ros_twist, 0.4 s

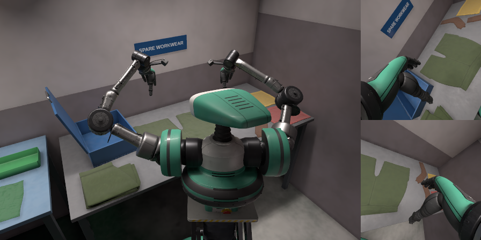R 545 -64 421, 0 0 -100, 100 0 0, 96, tips 15 -12 123, 21 106 124, 4 106 125, -13 107 122, -28 104 102. L 412 321 477, 0 0 -100, -100 0 0, 96, tips 15 12 123, 21 -106 124, 4 -106 125, -13 -107 122, -28 -104 102. Base. Camera -693 113 1003, 83 5 -55, 4 -100 -4

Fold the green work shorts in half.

right_twist: {linear: {x: 0.000, y: 0.000, z: 0.000}, angular: {x: 0.00, y: 0.00, z: 0.00}}
right_gripper: {position: 0.096}
right_thumb: {thumb_x: 0.000, thumb_y: 0.000, thumb_z: 0.000}
right_index: {index_x: 0.000, index_y: 0.000, index_z: 0.000}
right_middle: {middle_x: 0.000, middle_y: 0.000, middle_z: 0.000}
right_ring: {ring_x: 0.000, ring_y: 0.000, ring_z: 0.000}
right_little: {little_x: 0.000, little_y: 0.000, little_z: 0.000}
left_twist: {linear: {x: 0.000, y: 0.000, z: 0.000}, angular: {x: 0.00, y: 0.00, z: 0.00}}
left_gripper: {position: 0.096}
left_thumb: {thumb_x: 0.000, thumb_y: 0.000, thumb_z: 0.000}
left_index: {index_x: 0.000, index_y: 0.000, index_z: 0.000}
left_middle: {middle_x: 0.000, middle_y: 0.000, middle_z: 0.000}
left_ring: {ring_x: 0.000, ring_y: 0.000, ring_z: 0.000}
left_little: {little_x: 0.000, little_y: 0.000, little_z: 0.000}
cmd_vel: {linear: {x: 0.081, y: -0.122}, angular: {z: -0.035}}
